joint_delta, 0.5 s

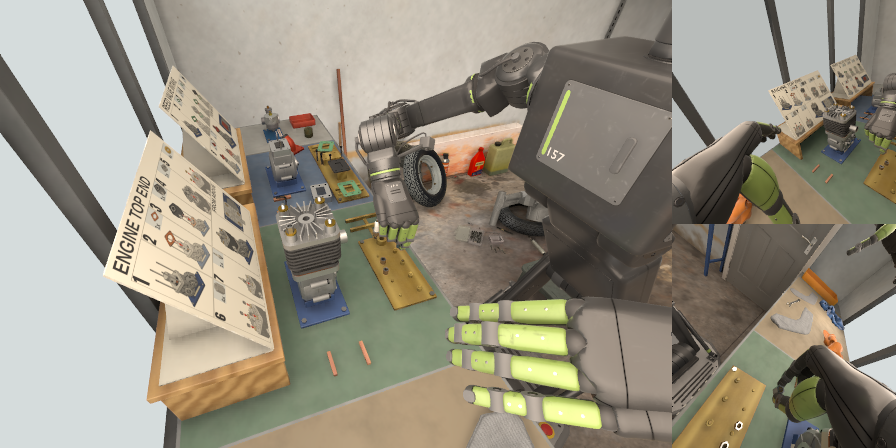R joints 45 47 -48 121 85 -77 -29, 357 -105 159, 0 0 -100, 2 100 0, 1, tips 15 36 124, 17 58 125, 7 45 62, -10 43 56, -22 42 51. L joints 81 87 -65 123 112 -47 15, 411 231 358, 4 -51 -86, -88 38 -27, 96, tips 8 30 114, 22 -117 119, 4 -118 124, -14 -119 117, -38 -123 85. Torso joints 460. Base. Camera 610 320 623, -20 -73 -65, -95 30 -4

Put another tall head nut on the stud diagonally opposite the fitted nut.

R667466558416610378561499t502513495i502486495m500500500r500500500l500500500 L500500500501500500500500t500500500i500500500r500500500l500499500 B500500500
